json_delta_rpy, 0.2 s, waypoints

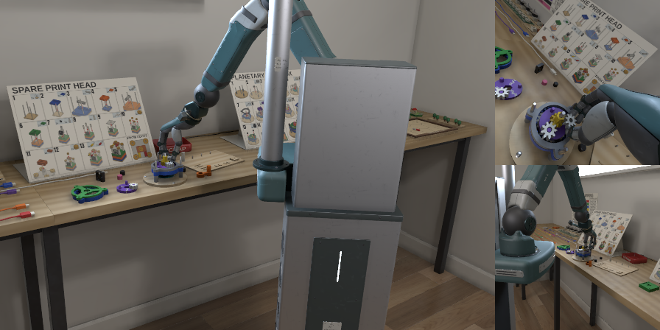R 267 478 69, -11 8 -99, 59 81 0, 16, tips 15 30 124, 24 63 125, 6 60 124. Base. Camera -1191 221 558, 94 1 -33, 2 -100 4

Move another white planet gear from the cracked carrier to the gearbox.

{"arm": {"position": {"x": -0.4, "y": 0.9, "z": -0.2}, "rotation": {"roll": -0.1, "pitch": -0.7, "yaw": 1.0}, "grip": 0.01, "thumb": {"thumb_x": 1.1, "thumb_y": 3.9, "thumb_z": -0.9}, "index": {"index_x": -0.4, "index_y": -3.9, "index_z": -1.1}, "middle": {"middle_x": 0.0, "middle_y": 0.6, "middle_z": 0.0}}}
